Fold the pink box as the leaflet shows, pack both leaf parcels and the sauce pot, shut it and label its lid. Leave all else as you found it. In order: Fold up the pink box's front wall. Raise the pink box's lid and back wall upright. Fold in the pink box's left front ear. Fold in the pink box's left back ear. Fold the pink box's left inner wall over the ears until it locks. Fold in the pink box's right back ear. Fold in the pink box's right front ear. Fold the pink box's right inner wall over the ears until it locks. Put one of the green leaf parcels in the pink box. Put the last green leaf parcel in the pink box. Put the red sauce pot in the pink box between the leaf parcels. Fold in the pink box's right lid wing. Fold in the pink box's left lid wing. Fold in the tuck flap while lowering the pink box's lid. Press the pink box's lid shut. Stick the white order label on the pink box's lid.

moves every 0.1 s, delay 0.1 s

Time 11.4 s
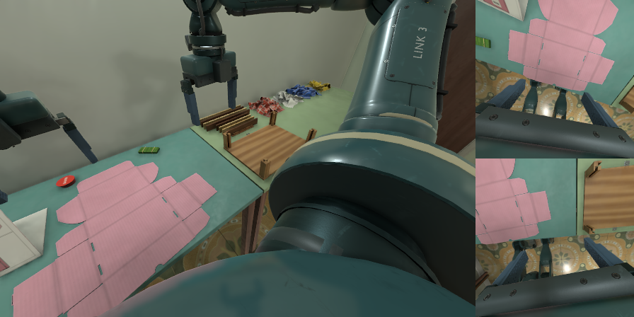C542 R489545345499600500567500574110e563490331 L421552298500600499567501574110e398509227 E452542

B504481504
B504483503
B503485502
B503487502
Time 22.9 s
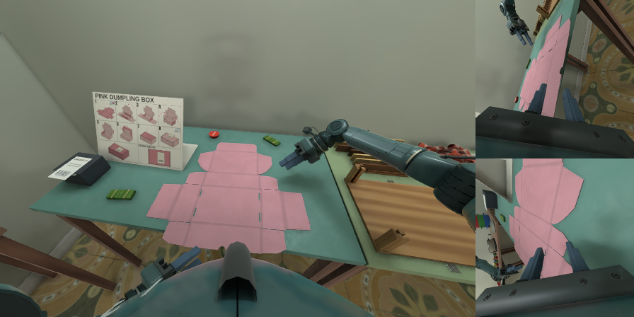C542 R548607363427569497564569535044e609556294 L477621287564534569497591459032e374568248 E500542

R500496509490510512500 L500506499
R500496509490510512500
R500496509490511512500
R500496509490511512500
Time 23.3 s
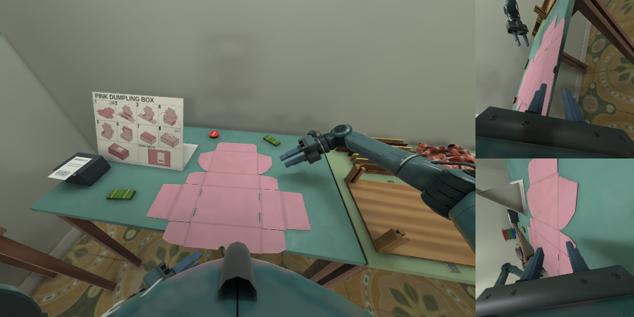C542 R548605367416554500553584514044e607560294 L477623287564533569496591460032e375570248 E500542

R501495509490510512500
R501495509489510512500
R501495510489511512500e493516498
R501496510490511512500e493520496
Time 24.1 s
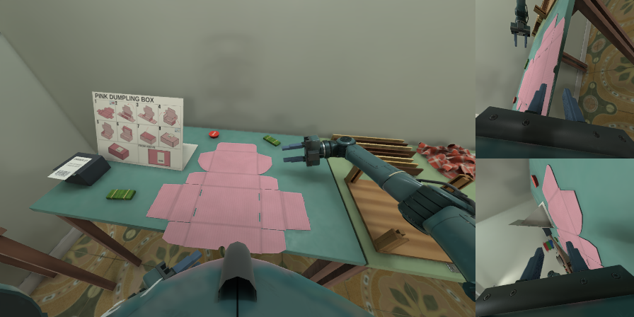C542 R549602374404526514523595478044e602572293 L477623287564533569496591460032e375570248 E500542

hold
R499501501 L501505517496500501500
R498501501 L502509532492499501500
R498501501 L502506534492500500500
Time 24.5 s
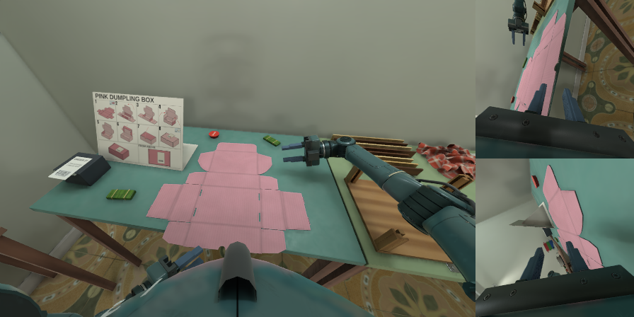C542 R549602374404526514523595478044e602572293 L477625292564537568496590456032e376570249 E500542

L502500527495500500468
R500499500 L501491517
L500483507499500501500
L500481504497500501500
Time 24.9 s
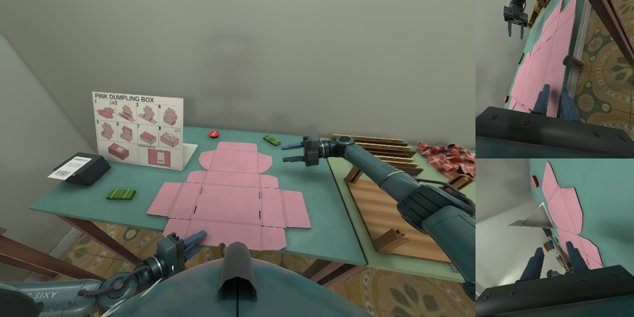C542 R548602374405526514523595478044e601572293 L478623302563541566496587450017e376570254 E500542

L500484504493500501500
L500490506488500501500
L501494508483500501500
L501496507481500501500e501481521
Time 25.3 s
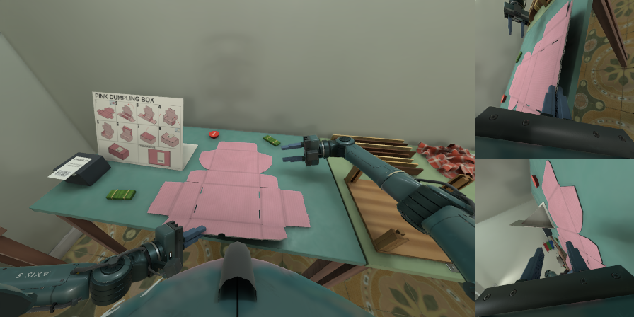C542 R549602374405526514523595478044e601572293 L478616304563549560494580440003e375564257 E500542

L501496507481500502500
L500496507480500502500
L500497507480500502500
L501497507480499502500
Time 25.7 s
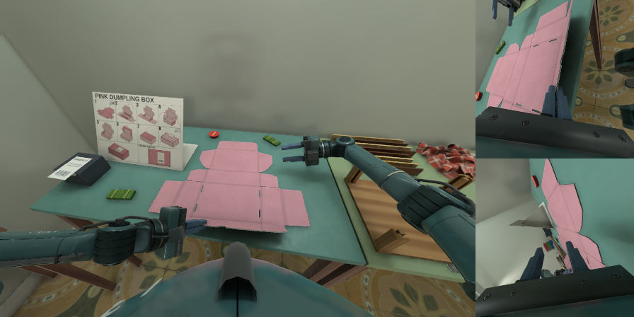C542 R549602374405526514523595478044e601572293 L478614308561565544492561421002e375556266 E500542

L501497507480499502500
L500498506480500502500
L500498506480500502500
L501498507480499502500
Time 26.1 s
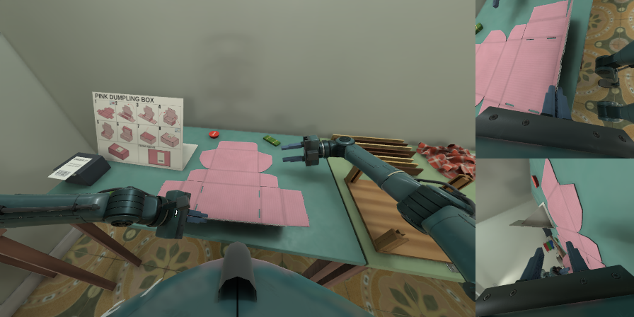C542 R548602374405526514523595478044e601572293 L478613311560576525491537408002e378547275 E500542

L501498507481499502500
L501499506481499502500e512491518
L501499506481499502500e513493518
L501500506481499501500
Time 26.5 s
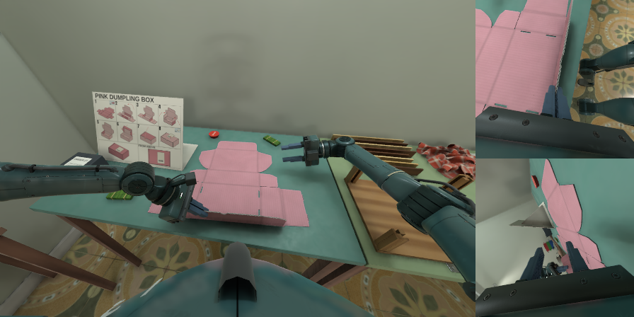C542 R548602374405526514523595478044e601572293 L479612315557582503491510401002e383541283 E500542

L501501506481500501500
L502501506481500501500
L502501507481499501500
L502502506481499501500
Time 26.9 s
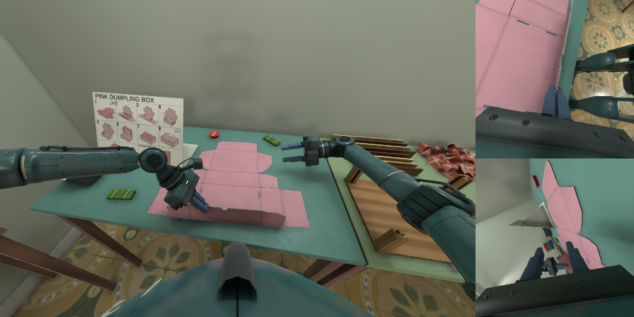C542 R549602374405526514523595478044e601572293 L479612318555581480491482402002e389542290 E500542

L501503506482500501500
L501504506482500501500e519507516
L501504506482500501500
L501504506482500501500
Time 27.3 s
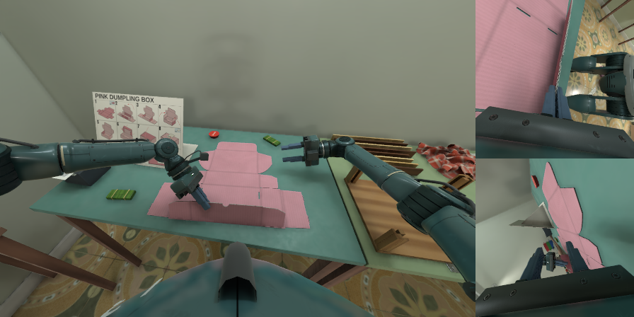C542 R548602374405526514523595478044e601572293 L479613321554574459492456411002e396545297 E500542

L501505505482499501500
L501506506482499502500
L501507506482500502500
L501507505482500501500
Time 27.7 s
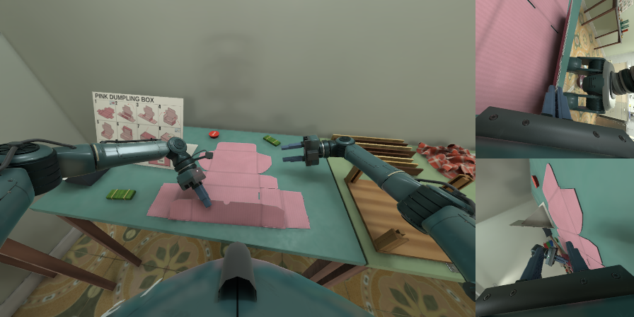C542 R549602374405526514523595478044e601572293 L480615323552561441494433426002e406551303 E500542

L501507505482500501500
L501508504484500501500
L500510501486500501500
L499511498
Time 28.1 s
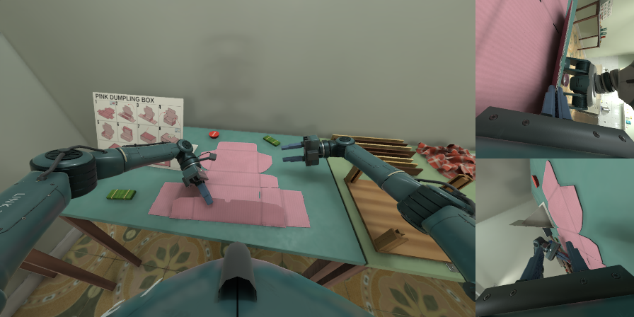C542 R548601374405526514523595479044e601572294 L480617327551549429495419441003e417558307 E500542

L498510498493500500500
hold
L498509496497500500500
L497503493503500498500
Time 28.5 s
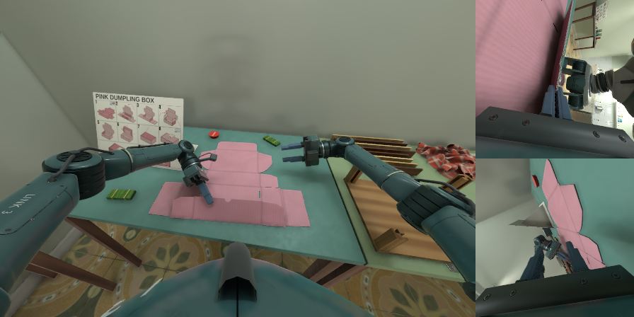C542 R548602374404526514523595479044e601572294 L480617327551546427495417444003e420560308 E500542

L495496488509499497500
L495488486512498495500
L497483488514499494500
L497481489517499495500
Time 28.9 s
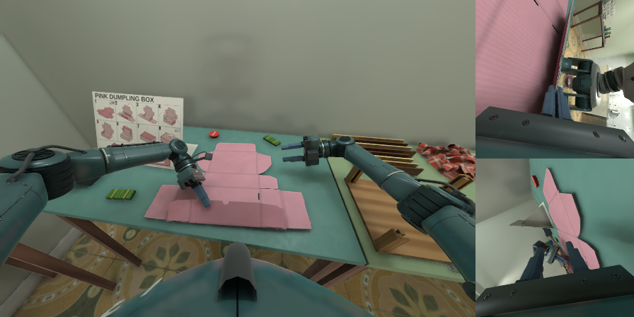C542 R549601374404526514523595478044e601572293 L479613322554555436493427432002e409555303 E500542

L497480489517499495500
L496480489516499495500
L497481490516498495500
L497482489516498495500
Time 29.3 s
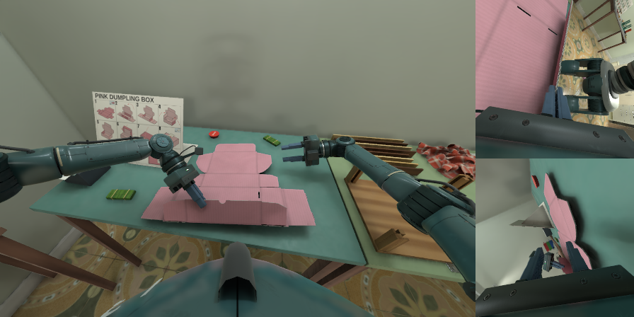C542 R549602374404526514523595478044e601572293 L477605317559565453490448415002e395548295 E500542

L496482488515498494500
L496482488515497494500
L496483487515496494500
L496483487515496494500
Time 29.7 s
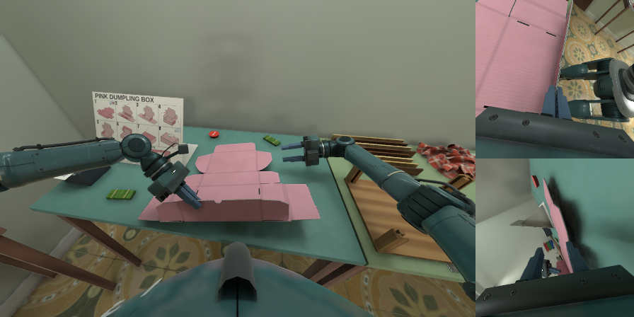C542 R549602374404526514523595478044e601572293 L476597312566570473491471405002e383544283 E500542

L496482487515496494500e480491467
L496482487515496493500
L496483487513497493500
L497490492508498496500
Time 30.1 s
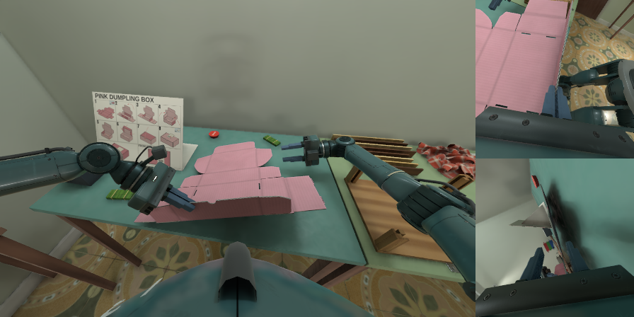C542 R548602374404526514523595478044e601572293 L474589306574567493495495400002e375541269 E500542

hold
L501500500
hold
R498500500
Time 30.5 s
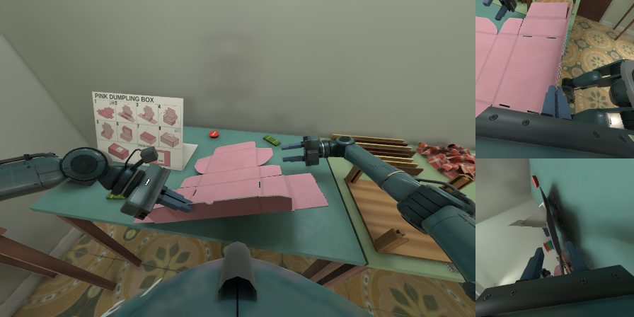C542 R548602374405526514523595478044e601572293 L474587305575566497497500400002e372541263 E500542

R491502500
R481505501
R469507501
R461508501
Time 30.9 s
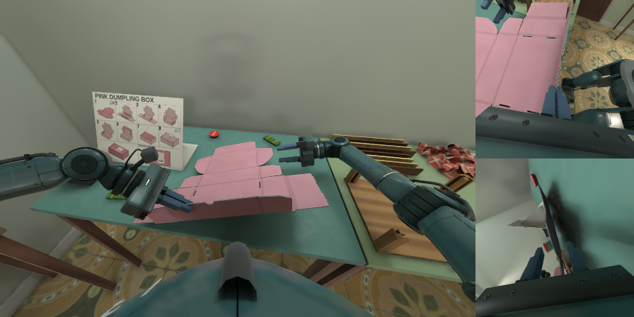C542 R543603375405526514523595478044e600573293 L474587305575566497496500400002e372541263 E500542

R459509501
R460508501500500500480
R465508501
R471506501e487502506
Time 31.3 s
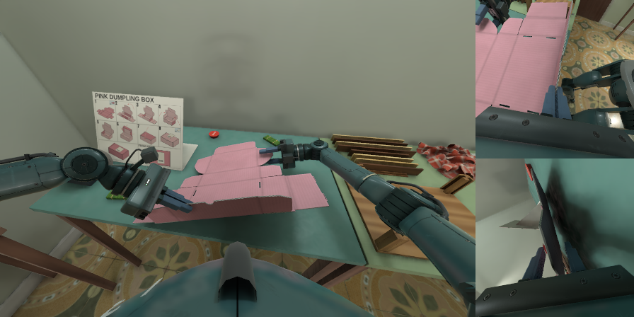C542 R525607375404526513523595478034e593576295 L474587305575566497496500400002e372541263 E500542

R484504501
hold
hold
R500500500500500500476
hold
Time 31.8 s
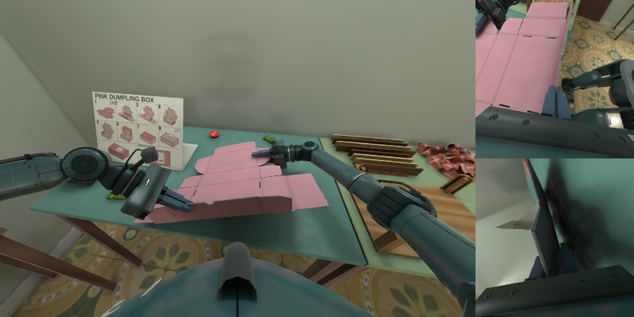C542 R519608375405526514523595478024e590577297 L474587305575566497496500400002e372541263 E500542

hold
hold
hold
hold
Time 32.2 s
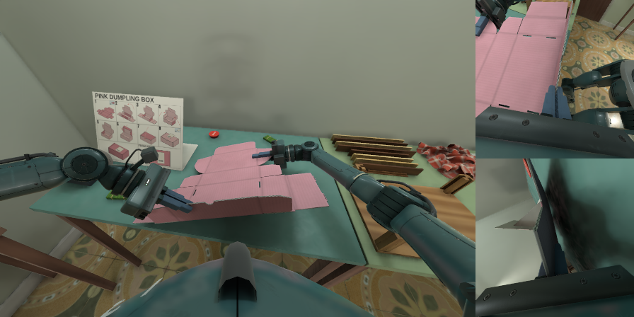C542 R519608376404526514523595479003e590577297 L474587305575566497496500400002e372541263 E500542

L500500500500500499500
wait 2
R499496499507499500500 L500502502500500500500
R498490499515498501500 L501504503500500502500
R496486500518497502500 L502504504500500503500
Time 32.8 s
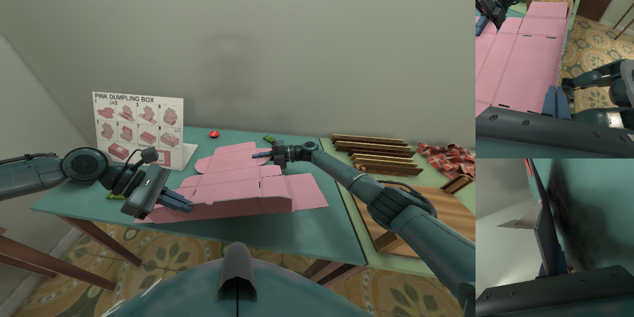C542 R519607375404525515523596483002e590578296 L474588305575566496496499400002e373541263 E500542

R495487499518497503500 L501504505501499503500
R495487498518497503500 L501504506502499503500
R495486497519496502500 L501504507502499503500
R494487496519496502500 L501504508502498503500
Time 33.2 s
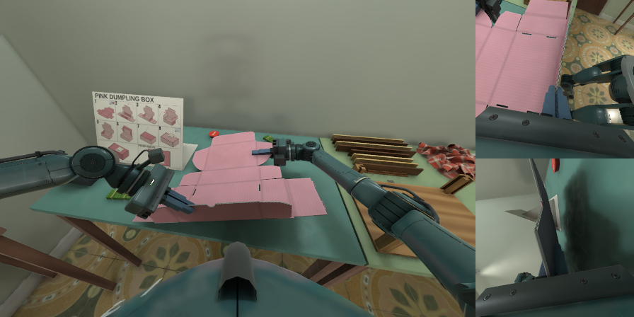C542 R518602376403518517519598509002e590580295 L474590305572570494494498400002e374541267 E500542

R494488494519496502500 L501504508502498503500
R495488493518496502500e502503497 L502503509502498503500
R495489491518496502500e503503496 L502502509503498502500
R495491489518496501500 L502502510503498502500
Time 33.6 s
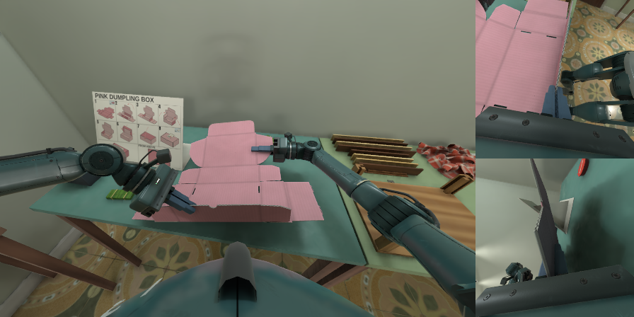C542 R517596375402510518516592537002e591581293 L475592306568573492492496400002e376541271 E500542

R495490488519496501500 L501502511503498502500
R495490487518497501500 L502502510502498502500
R496491486518497501500 L502502509502498502500
R497491485518498501500 L501501509502499502500
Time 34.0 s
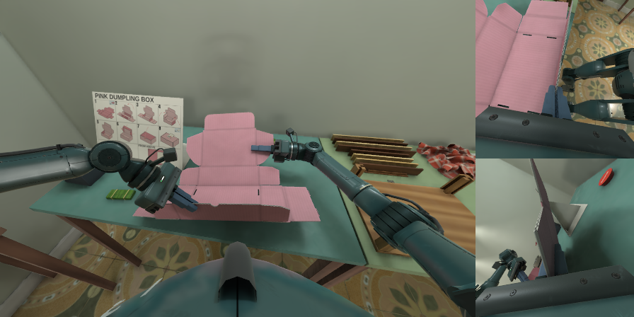C542 R517592371401503516513578561002e592584290 L475593309565576492492496400002e377540274 E500542

R498492484518498501500 L501501509501499502500
R498492484518498501500 L502501509501499502500
R498492485518498501500e505505491 L502502509501499502500
R498493483518498501500 L501502508500499502500
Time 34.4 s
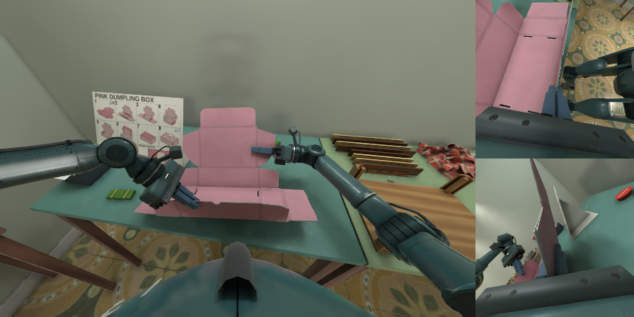C542 R516588365401498515511558580002e594588286 L475594311562578491492495400002e379540277 E500542

R499494482518499501500 L501502508500500502500
R499496480518499501500 L501502509501500502500
R499498478518499501500 L501502509501499502500
R498500476518499501500 L501502509500499502500
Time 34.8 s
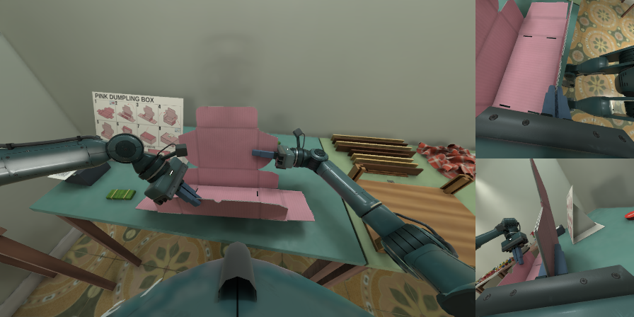C542 R516586358401493513510534594002e596591280 L476596314559580489491493401002e381540280 E500542

R498502473518499501500 L501502510500499502500
R497508466517499500500e508511476 L501502512500499501500
R496512464515499500500e508510474 L501504511
R497507484 L500516504504498500500
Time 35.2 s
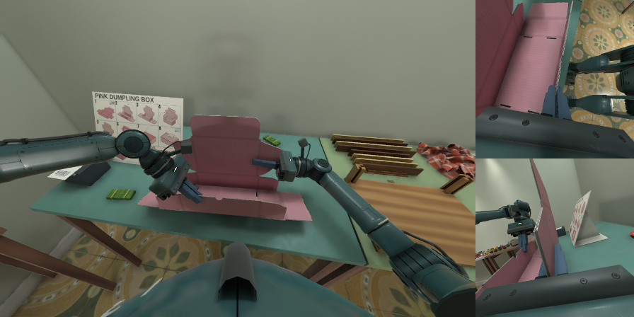C542 R516588347401490511510506599002e598596271 L476597317557581486490490401002e384540284 E500542

R499500511496498500500 L500528496508498499500e495507493
R500499526491498501500 L499535493512498499500e492508489
R500499527492498501500 L499532493513498499500e494508490
R500500516495499500500 L499519495508499499500e497505494
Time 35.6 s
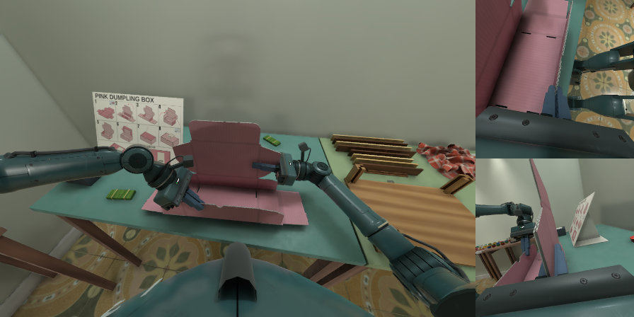C542 R516589349401489510509504599002e597596273 L476607316557582494490500400002e383543282 E500542

Le499501498
R500500501
hold
hold
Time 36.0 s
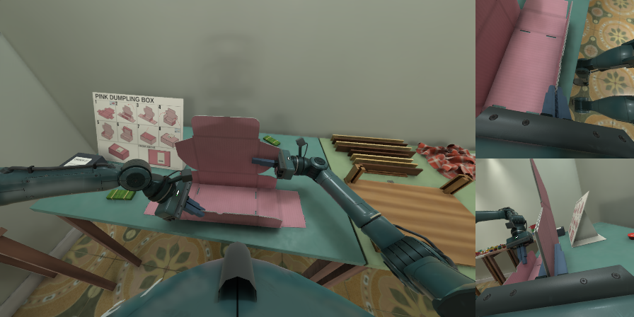C542 R516589353401490510509508599002e595595277 L476612314558581501491507401002e381544280 E500542

Re508494503
Re514487506
Re515484507
Re514483507
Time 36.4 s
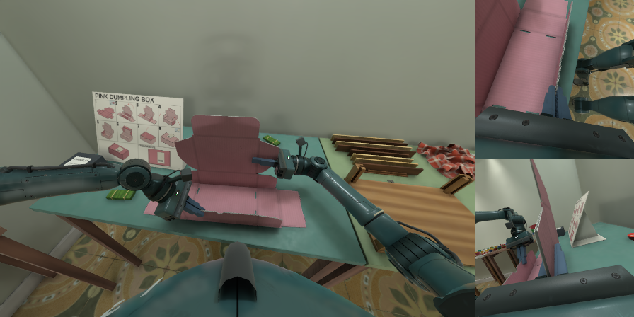C542 R516589353401490510509508599002e598592278 L476611314558581501491507401002e381544280 E500542

R500500499e512483508
Re511483508
hold
R500500500
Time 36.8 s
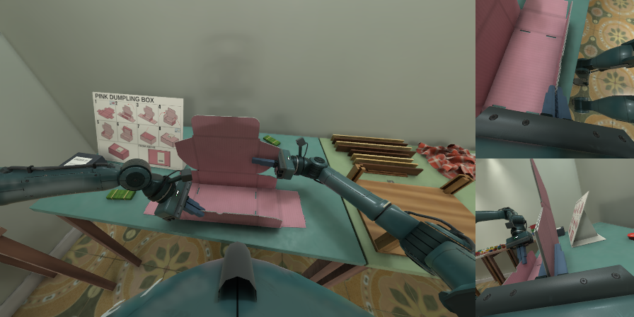C542 R516589353401490510509508599002e603585281 L476612314558581501491507401002e381544280 E500542

hold
hold
R500501500 L499502502499500501526
R500502500 L497499503498500502524
R500503500 L492486502497500508500
